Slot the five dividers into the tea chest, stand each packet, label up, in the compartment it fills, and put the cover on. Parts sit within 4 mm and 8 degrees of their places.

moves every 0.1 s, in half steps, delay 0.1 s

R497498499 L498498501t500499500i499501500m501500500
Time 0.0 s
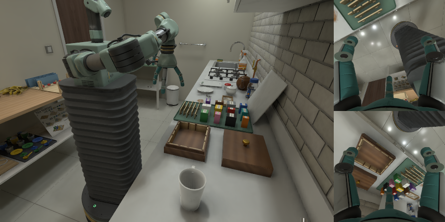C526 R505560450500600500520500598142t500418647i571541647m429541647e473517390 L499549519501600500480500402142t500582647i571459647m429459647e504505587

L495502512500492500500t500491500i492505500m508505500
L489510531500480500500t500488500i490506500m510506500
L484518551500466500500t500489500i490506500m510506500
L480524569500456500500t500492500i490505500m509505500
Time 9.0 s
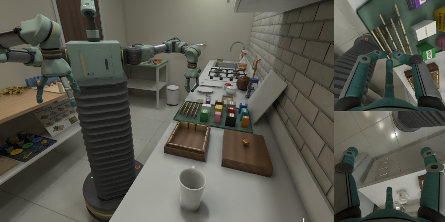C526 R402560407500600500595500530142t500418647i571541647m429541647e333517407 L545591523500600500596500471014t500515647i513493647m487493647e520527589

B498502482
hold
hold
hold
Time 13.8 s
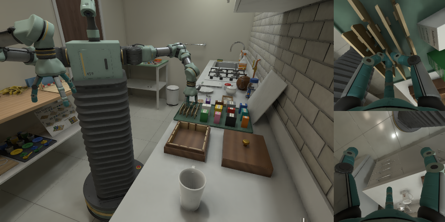C526 R399560408500600500596500527142t500418647i571541647m429541647e330517409 L545619519500600500595500468000t500510646i505496646m495496645e526534582

L496480502
L496460502
L495426494e492488511
L493402483
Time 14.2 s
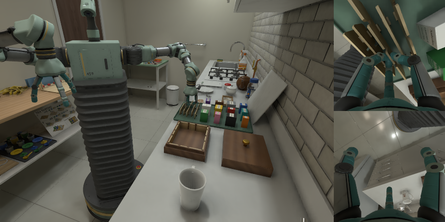C526 R399560408500600500596500527142t500418647i571541647m429541647e330517409 L545616519500600500595500468000t500510646i505496646m495496645e525533583

L488396456
L484406431
L478434401500500500500
L475458378
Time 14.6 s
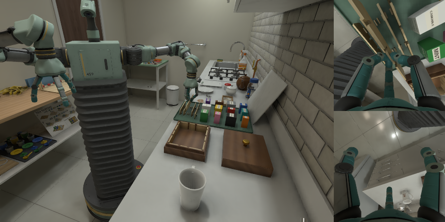C526 R399560408500600500596500527142t500418647i571541647m429541647e330517409 L544603514500600500595500468000t500510646i505496646m495496645e526531581

L469480363
L468490357
L467494355
L467494355
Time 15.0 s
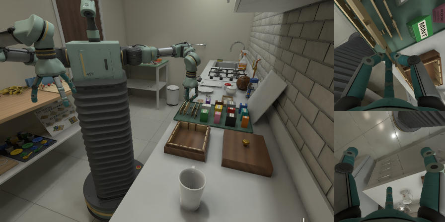C526 R399560408500600500596500527142t500418647i571541647m429541647e330517409 L540598494500600500595500468000t500510646i505496646m495496645e537533564

L465496356
L465496356e533524343
L465496356e522518344
L468496357
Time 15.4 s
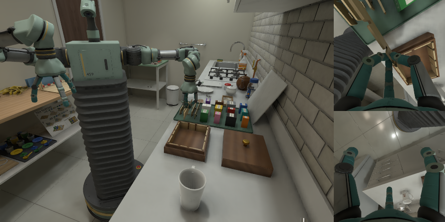C526 R399560408500600500596500527142t500418647i571541647m429541647e330517409 L535598472500600500595500468000t500510646i505496646m495496645e544537542

L469496363
L472498373
L473510388
L476522402
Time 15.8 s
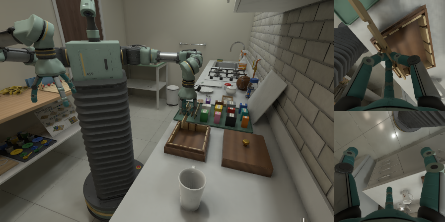C526 R399560408500600500596500527142t500418647i571541647m429541647e330517409 L530598450500600500595500468000t500510646i505496646m495496645e545539519

L479534421
L483536437
L488528456
L491516471
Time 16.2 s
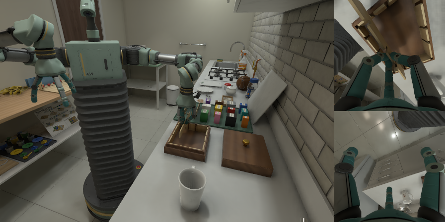C526 R399560408500600500596500527142t500418647i571541647m429541647e330517409 L527603435500600500595500468000t500510646i505496646m495496645e542542505

hold
hold
hold
hold
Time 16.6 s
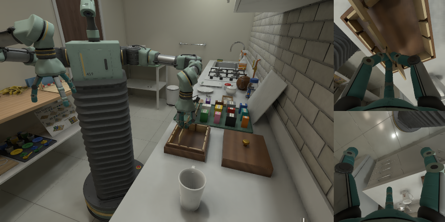C526 R399560408500600500596500527142t500418647i571541647m429541647e330517409 L527605431500600500595500468000t500510646i505496646m495496645e541543501

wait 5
L498498501
L498502501502500499500
L500506500
L498510501
L498510501501500497500
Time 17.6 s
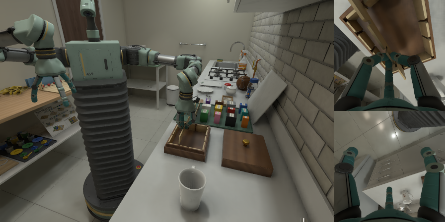C526 R399560408500600500596500527142t500418647i571541647m429541647e330517409 L527606431500600500595500468000t500510646i505496646m495496645e541544500

L498512501
L496512502
L496512502
L496512502
